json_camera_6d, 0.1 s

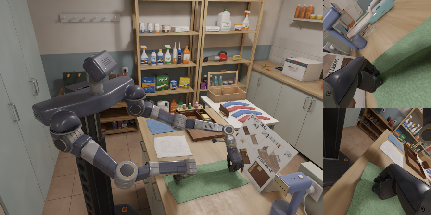R 83 412 1175, -1 89 47, -26 -45 85, 0, tips 14 34 124, 21 49 125, 4 48 126, -12 47 122, -28 49 109. L 416 373 1260, 0 91 42, -27 -41 87, 2, tips 17 -31 125, 21 -48 125, 3 -47 125, -13 -47 122, -27 -85 110. Base. Camera 927, 1 -90 -45
{"right": {"position": [0.083, 0.412, 1.175], "rotation": [-0.965, 0.111, -0.237, -0.261, -0.452, 0.853], "gripper": 0.000, "thumb": [0.014, 0.034, 0.124], "index": [0.021, 0.049, 0.125], "middle": [0.004, 0.048, 0.126], "ring": [-0.012, 0.047, 0.122], "little": [-0.028, 0.049, 0.109]}, "left": {"position": [0.416, 0.373, 1.260], "rotation": [-0.962, 0.111, -0.248, -0.272, -0.407, 0.872], "gripper": 0.002, "thumb": [0.017, -0.031, 0.125], "index": [0.021, -0.048, 0.125], "middle": [0.003, -0.047, 0.125], "ring": [-0.013, -0.047, 0.122], "little": [-0.027, -0.085, 0.110]}, "base": [0.000, 0.000, 0.000]}

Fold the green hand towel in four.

{"right": {"position": [0.082, 0.379, 1.158], "rotation": [-0.965, 0.113, -0.237, -0.262, -0.418, 0.870], "gripper": 0.000, "thumb": [0.020, 0.075, 0.102], "index": [0.018, 0.025, 0.112], "middle": [0.005, 0.035, 0.119], "ring": [-0.012, 0.047, 0.122], "little": [-0.028, 0.049, 0.109]}, "left": {"position": [0.418, 0.340, 1.244], "rotation": [-0.962, 0.140, -0.234, -0.270, -0.377, 0.886], "gripper": 0.000, "thumb": [0.021, -0.073, 0.103], "index": [0.019, -0.026, 0.113], "middle": [0.005, -0.036, 0.119], "ring": [-0.013, -0.048, 0.122], "little": [-0.027, -0.086, 0.110]}, "base": [0.000, 0.000, 0.000]}
